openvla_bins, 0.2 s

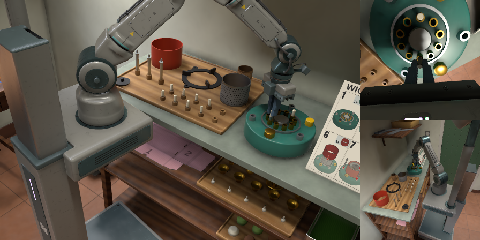R 310 -30 1192, -4 81 58, 41 55 -73, 9. Base. Camera 786, 4 -81 -59

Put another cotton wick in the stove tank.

128 131 130 128 128 128 15 128 128 128
